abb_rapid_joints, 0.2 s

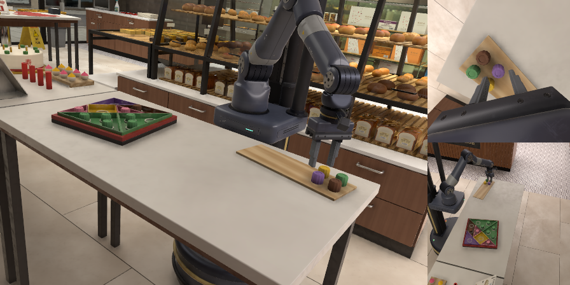R joints -55 49 70 0 61 0, 367 439 891, 0 -1 -100, 82 -57 0, 46. Torso joints 491. Base. Camera 1285 745 1269, -75 -55 -36, -62 78 11
MoveAbsJ [-55.0,49.4,69.9,-0.2,60.9,0.0], vmax, fine, tool0;
g_MoveTo 45.6;
Set_torso [491.3];
Set_base [0.0,0.0,0.0];

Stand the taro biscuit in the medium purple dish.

MoveAbsJ [-55.0,50.1,70.4,-0.2,59.7,0.0], vmax, fine, tool0;
